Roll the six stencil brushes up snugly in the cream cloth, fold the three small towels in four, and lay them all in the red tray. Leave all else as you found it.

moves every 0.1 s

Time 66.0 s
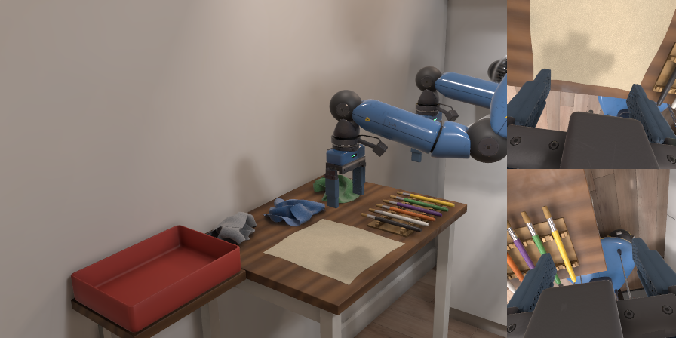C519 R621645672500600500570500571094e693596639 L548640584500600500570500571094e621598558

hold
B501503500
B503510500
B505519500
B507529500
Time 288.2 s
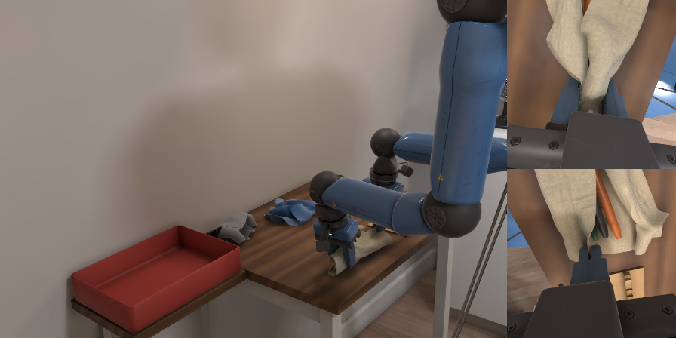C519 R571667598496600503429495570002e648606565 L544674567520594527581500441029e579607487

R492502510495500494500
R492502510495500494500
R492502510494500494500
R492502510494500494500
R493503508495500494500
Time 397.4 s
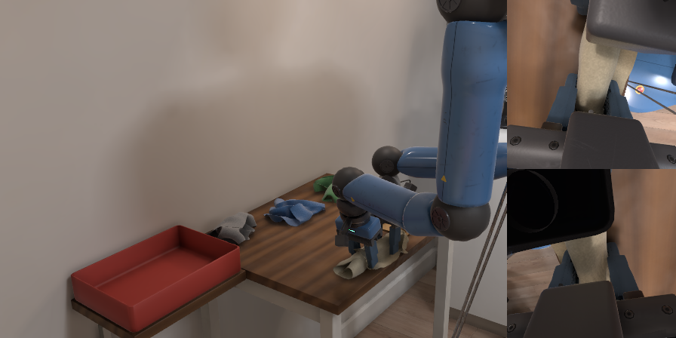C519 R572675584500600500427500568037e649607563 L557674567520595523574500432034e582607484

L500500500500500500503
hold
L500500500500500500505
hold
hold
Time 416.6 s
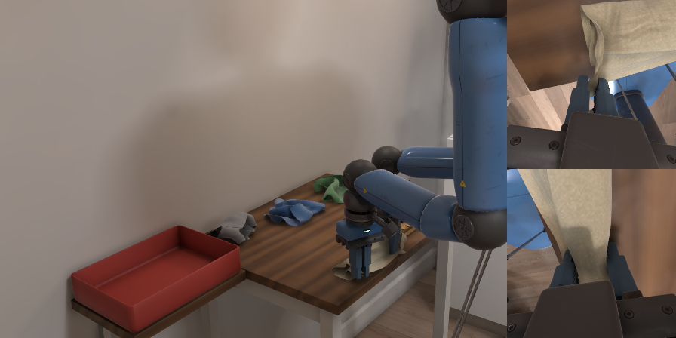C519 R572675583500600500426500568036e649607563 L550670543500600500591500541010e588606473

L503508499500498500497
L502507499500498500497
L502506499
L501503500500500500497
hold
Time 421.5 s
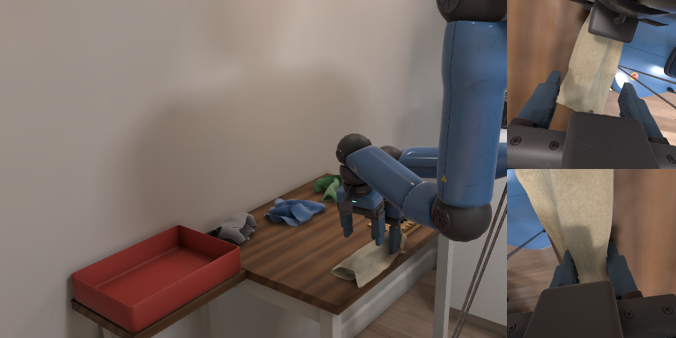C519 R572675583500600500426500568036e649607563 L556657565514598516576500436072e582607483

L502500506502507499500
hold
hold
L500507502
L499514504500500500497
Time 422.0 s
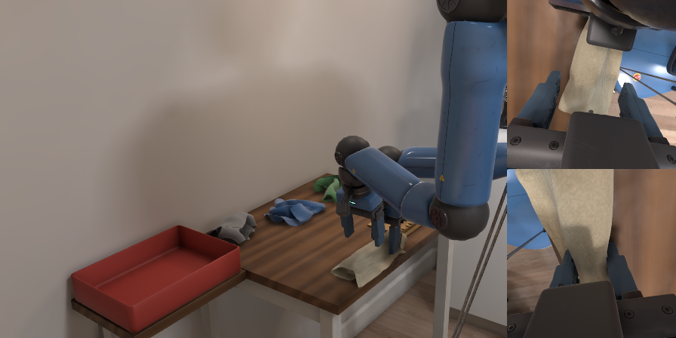C519 R572675583500600500426500568036e649606563 L556659566515597516574500433072e582607484

L499516505
L500516505
L501513503
L501511501
L500510500
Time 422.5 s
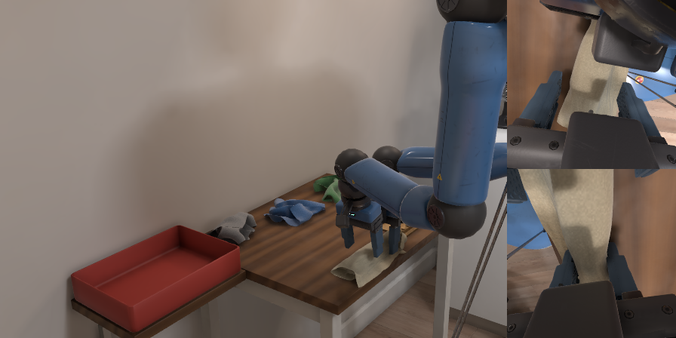C519 R572675583500600500426500568036e649606563 L556667568515598516574500433069e581607486

L500510501
L501509501
L501509501
L501509501
L501508500
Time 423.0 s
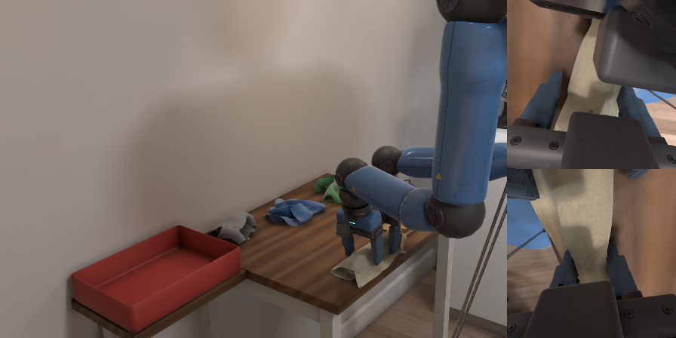C519 R572675583500600500426500568036e649607563 L556672568515597516574500433069e581607486

L500507500
L500507500
L500504501
hold
hold
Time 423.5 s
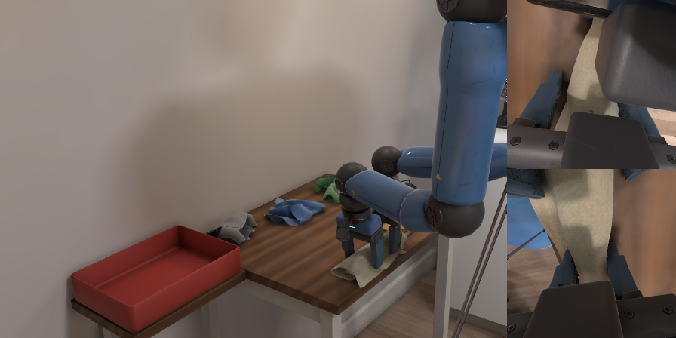C519 R572675584500600500426500568036e649607563 L556674569515597517574500433069e580607487

hold
L500500499500500500497
L500500499500500500496
hold
hold
hold
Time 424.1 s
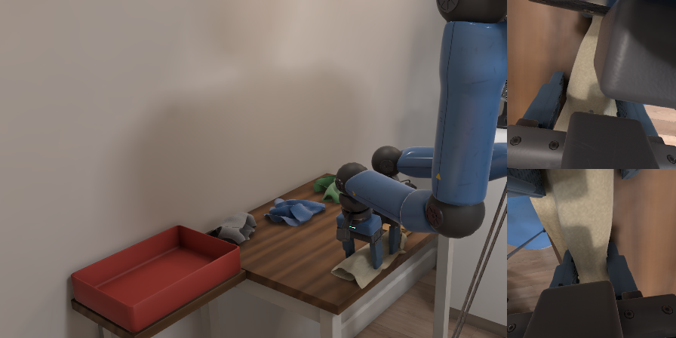C519 R572675583500600500426500568036e649607563 L556674568515597517574500433065e581607487

hold
L501500500500500500497
hold
hold
L500499500500500500497
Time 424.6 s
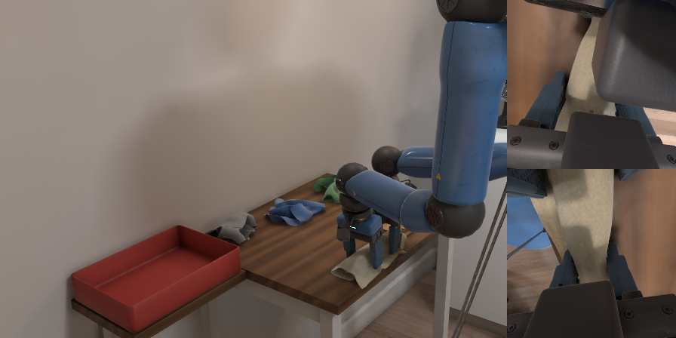C519 R572675583500600500426500568036e649607563 L557675568515597517574500433062e581607487

hold
hold
L500500500500500500497
hold
L500500500500500500497
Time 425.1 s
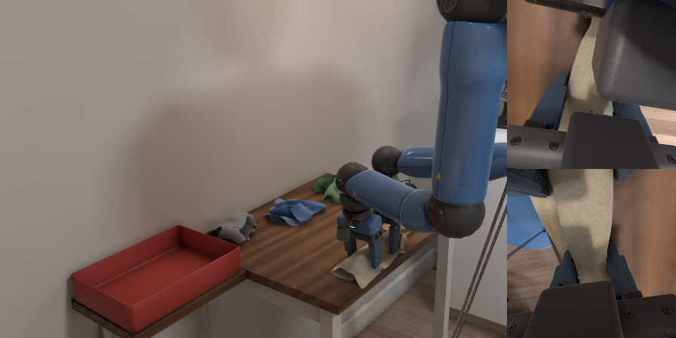C519 R572675583500600500426500568036e649607563 L557674568515597517574500433056e581607487

hold
L500500500500500500497
hold
L501500500500500499497
hold
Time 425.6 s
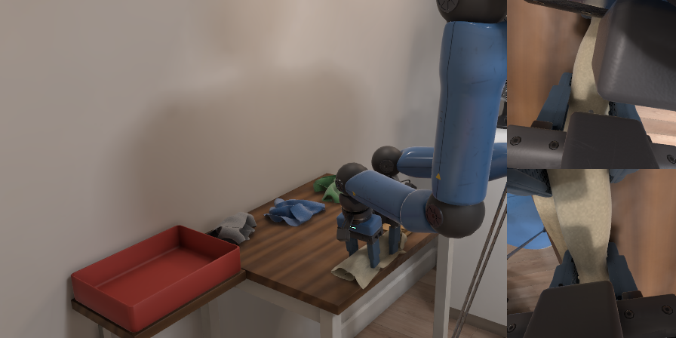C519 R572675583500600500426500568036e649607563 L557675568516597517574499433047e581607487

L500499499500500500500
L500499499500500500497
hold
hold
hold
L500500500500500500497
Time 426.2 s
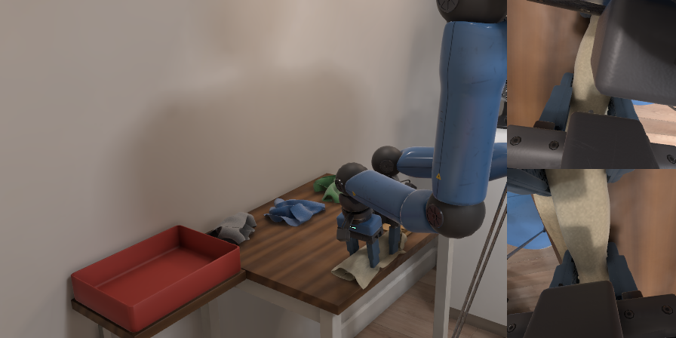C519 R572675584500600500426500568036e649607563 L557674568516597516574499433041e581607486

L500500500500500500496
R500500500500500500497
R500500500500500500508 L500500500500500500497
hold
hold
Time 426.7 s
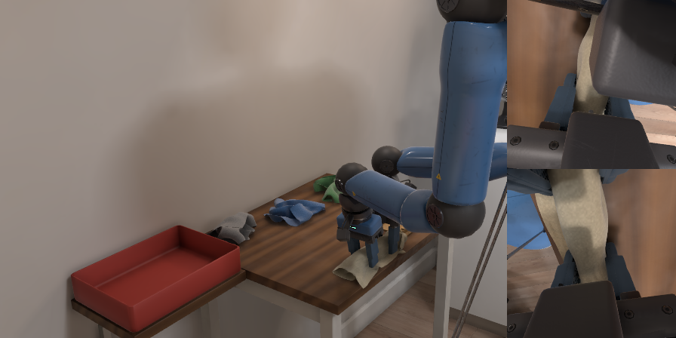C519 R572675584500600500427500568033e649606563 L557674568516597516574499433037e581607486

R501500500500499500497 L500500500500500500497
hold
R500500500
R500500500499500500508
hold
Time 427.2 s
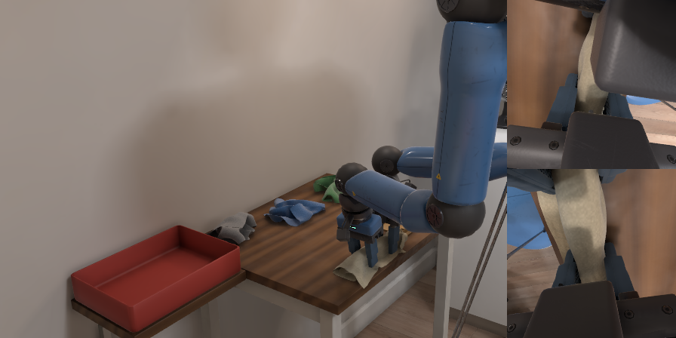C519 R572675584499600500426500567031e649607563 L557674568516597516574499433034e581607486

R500500500500500500500
L500500500500500500497
R500500499500500500497 L500500500500500500496
R500500499500500500496 L500500500500500500508
R500500500500500500509 L500500500500500500497
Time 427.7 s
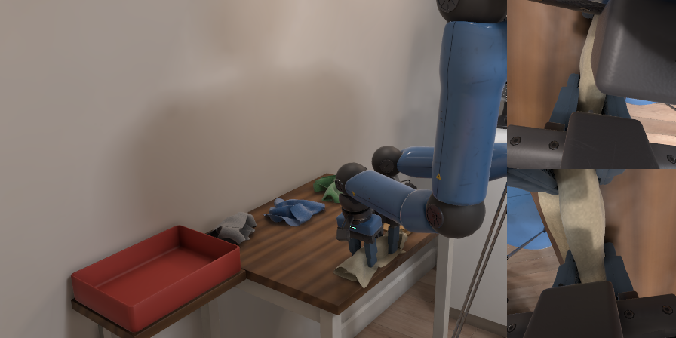C519 R572675583499600500426500567031e649607563 L557674568516597516574499433031e581607486

hold
hold
L500500501500500501500
hold
hold
hold
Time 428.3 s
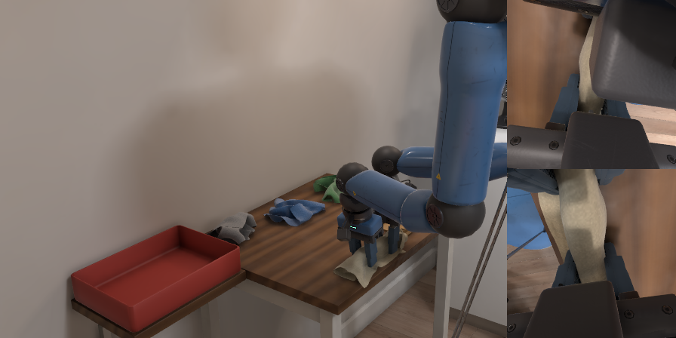C519 R572675584499600500426500568032e649607563 L557674568515597516574500433030e581607486

R500500500500500500497 L500500500500500500497
R500500500500500500496 L500500500500500500496
R500500500500500500508
R500500499500500500508
hold
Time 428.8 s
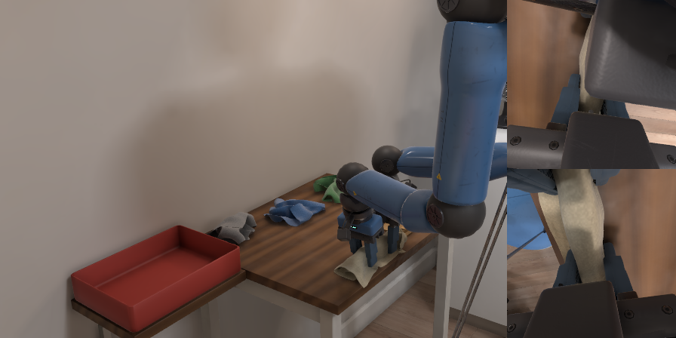C519 R572675584499600500427500568030e649606563 L557674568515597516574500432029e581607486

hold
hold
hold
hold
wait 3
R499498501 L499497502
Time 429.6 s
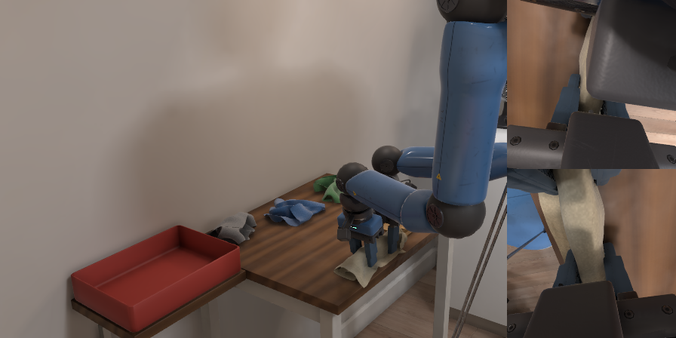C519 R572675584499600500427500568030e649607563 L557674568515597516573500432029e581607486

R499495501 L498495503
R498494501 L497494503
R498494502500500500508 L497493502
R498493502 L498493502
R498493502 L498493502500500500497
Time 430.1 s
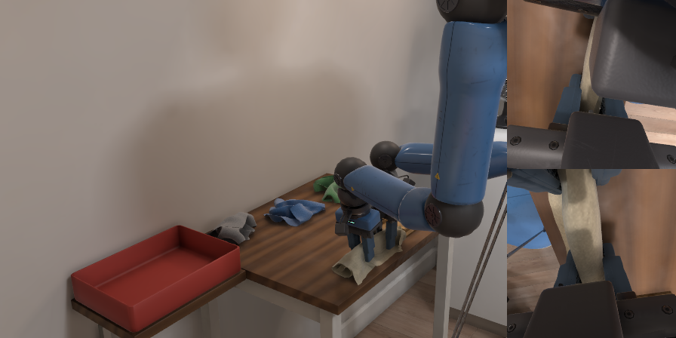C519 R571672584499600499426500568028e648606563 L556671569515597516574500432026e580607487

R498493502 L498493502500500500496
R498493502500500500497 L498493502500500500508
R498493502 L498493502500500500497
R498494501500499500497 L498494502501500500490
R498496501 L499496501500500500490
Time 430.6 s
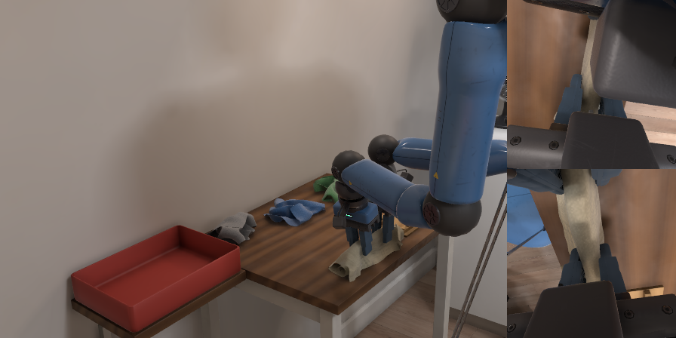C519 R570668585500600499426500567021e647606563 L555668570515597517574500432024e580607488

L500499499500500500497
hold
L500500500500500500509
hold
hold
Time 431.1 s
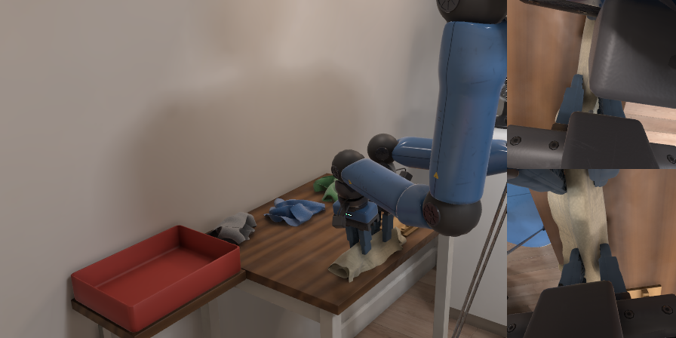C519 R570668586499600499426500567021e647606564 L555667570515597517574500432022e580607488

hold
hold
hold
hold
hold
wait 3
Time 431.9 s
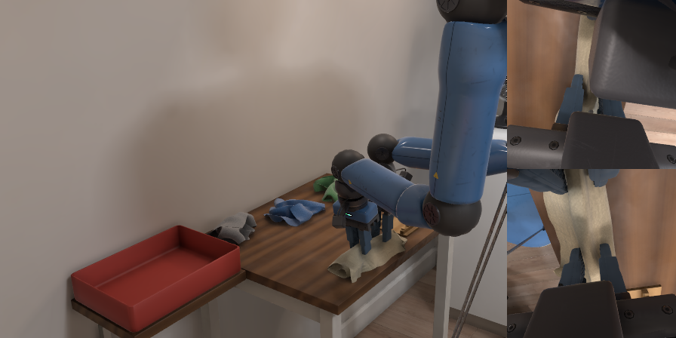C519 R570668586499600499426500567021e647606564 L555667570515597517574500432022e580607488

hold
R500500500500500500508 L500500500500500500507
hold
hold
hold
hold
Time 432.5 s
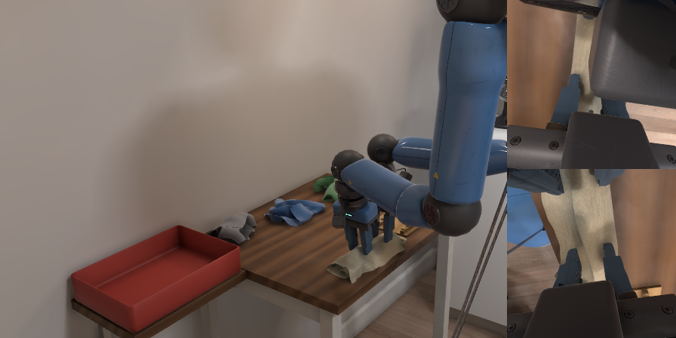C519 R570668586500600499426500567029e647606564 L555667570515597517574500432029e580607488

hold
R500499500500500500507 L500499500500500500508
hold
R500500500500500500508 L500500500500500500507
hold
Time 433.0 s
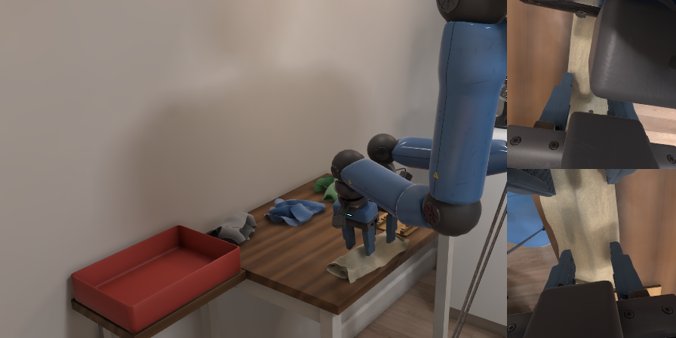C519 R570668586500600499426500567044e647606564 L555667570515597517574500432044e580607488

R500499500500500500508 L500500499500500500508
R500494500 L500495499
R501488500499500501508 L499489498501500500508
R501484501 L498485498501500499500
R501483501499500501505 L498485497501500499505
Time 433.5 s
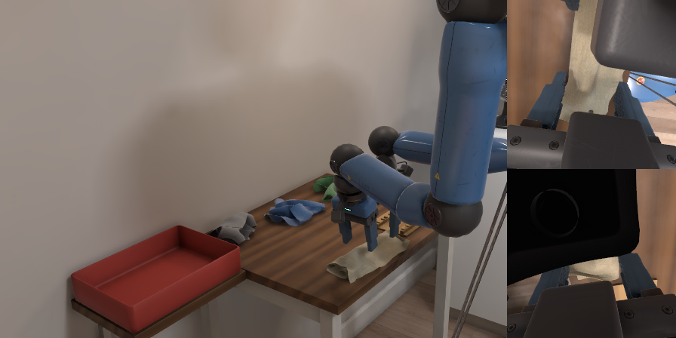C519 R570664586499600499426500567060e647606564 L554663570516597517574500432060e580607488

R503488503497500503500 L496489495502500498500
R506494506494501505505 L493495492503500497505
R508497508493501506500 L490498489504500496500
R510498509494500506505 L488499488504500496505
R511498511494500506500 L487499486504500497500
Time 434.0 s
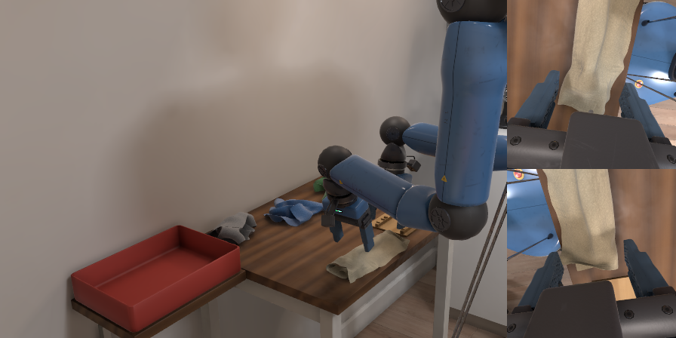C519 R574660590489599488426500568075e652607563 L549660564522595524574500432075e581607485

R512499512493500506505 L486499485504500497505
R512498512493500506500 L486499485504500496500
R512499511493500506500 L486499486504500496500
R512500511493500507500 L487501486504500496500
R511502511493500507504 L487503485505500496504
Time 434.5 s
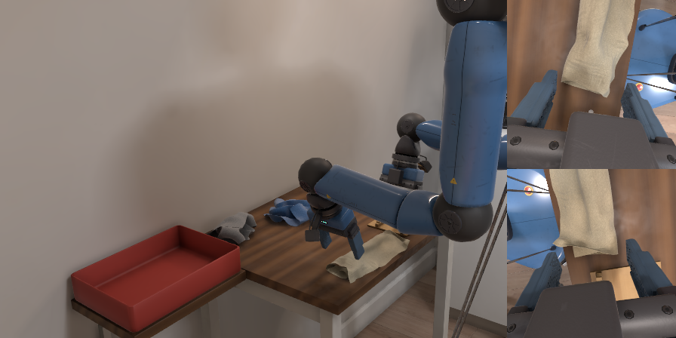C519 R581659596476594475426500568084e657607561 L541660556529590532574500432084e583607483

R512504511492500507500 L486506485505500496500
R512505511492500507500 L486507485505500496500
R512505511492500508500 L485508484504500495500
R512506511492500508500 L486509484504500495500
R509504508494500505500 L490506489503500497500
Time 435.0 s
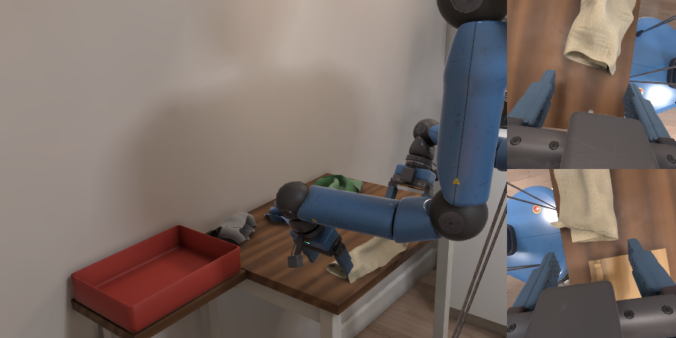C519 R587662602463584461426500568084e657607561 L534664548537584540574500432084e581607484

R504501503498500502503 L496503496501500499503
hold
R500500500
hold
hold
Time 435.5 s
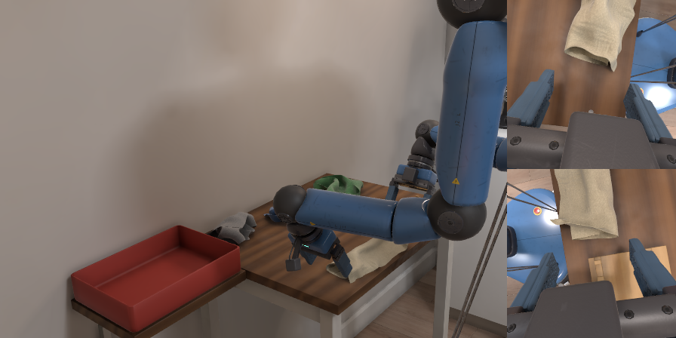C519 R588662603463584460426499568087e657607562 L533665547537584540574500432087e580607485

hold
hold
R496497496502500497500 L506496505498500503500
R492495492505501494500 L511492511495501505500
R490495490506501494500 L513492514494501506500
R490495490506501494500 L512492514494501506500
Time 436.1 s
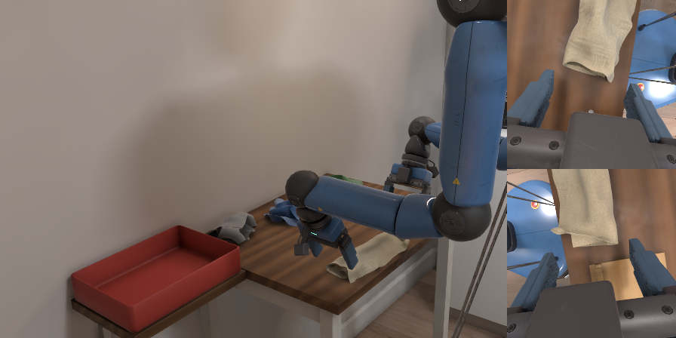C519 R584661599469589467427500568087e657607561 L538662552531589533573500431087e582607483

R490495490506501494500 L512493514494501506500
R490496490506501494500 L512494514494501506500
R490497490506501494500 L513495514494501506500
R490497490506501494500 L513495514494501506500
R489499490506501494500 L513498515494500505500
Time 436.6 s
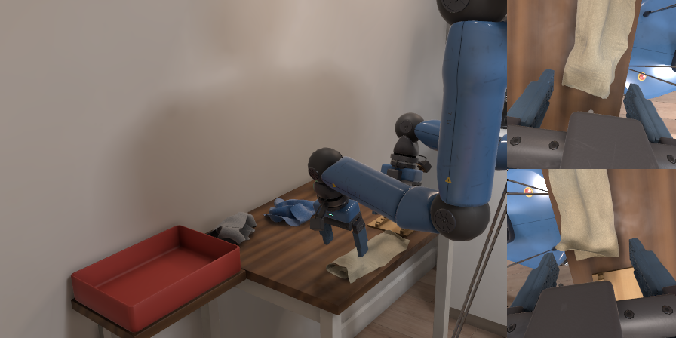C519 R579659594478595477428501570087e657607561 L544659559522595523571501430087e582607484

R488501489506500495500 L514501516495500505500
R487503488505500495500 L515502516495500505500
R487503488505500495500 L514502515495500505500
R489503489505500495500 L513502514495500505500
R491504490505500495500 L511503512495500505500
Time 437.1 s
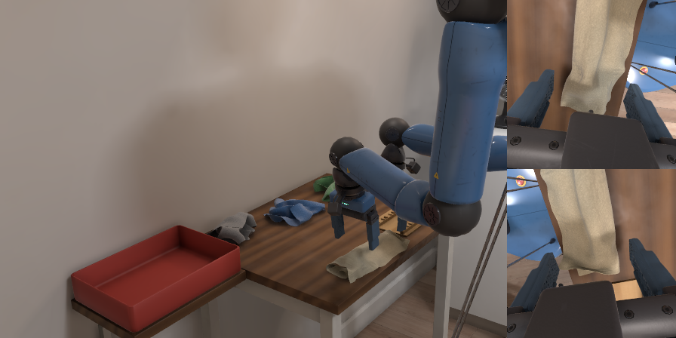C519 R572660588488598487429500570087e652607563 L552660568512598513572501430087e580607488

R494508493 L507507508496500503500
R497512497501500499500 L503512504
R499515498501500499500 L502515501499500501500
R499515498 L502515501
R499512499 L501513501
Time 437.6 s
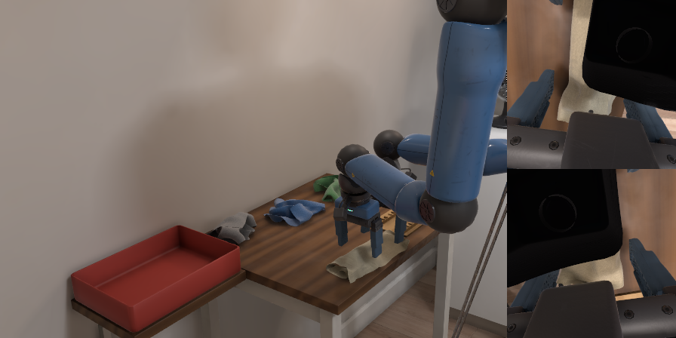C519 R570668586492599491429501570087e650607563 L554668570508599509572500430087e579607491

R500510500 L500510500
R500509500 L500509500
R500509500 L500509500
R500508500 L500508501
R500508500 L500508500
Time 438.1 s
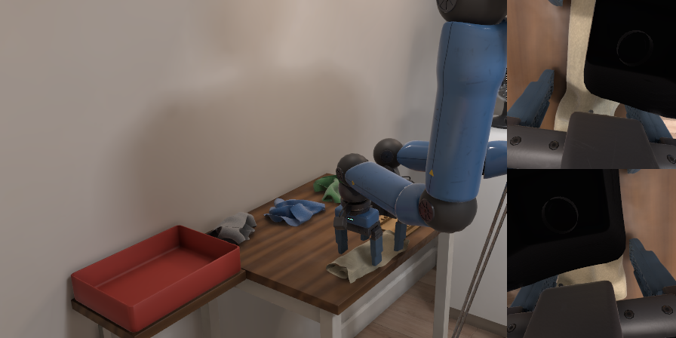C519 R570672586492599491429501570087e650607563 L554672570508599509572500430087e579607491

R500507500 L500507500
R500506500 L500506500
R500504500 L500503500
hold
hold
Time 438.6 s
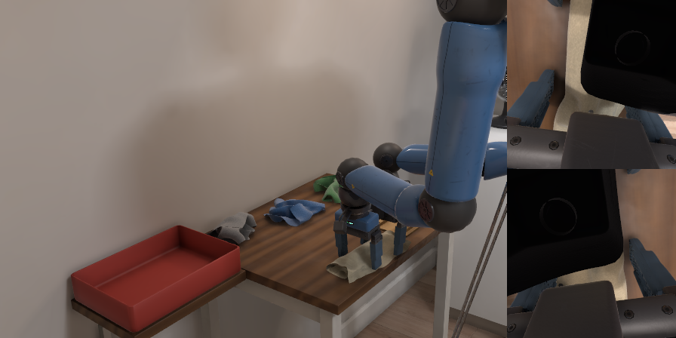C519 R570675586492599491429501570087e649606564 L554675570508599509572500430087e579607492

hold
R500499500500500500497 L500500500500500500497
R500499500500500500497
R500500500 L500500500500500500497
hold
hold
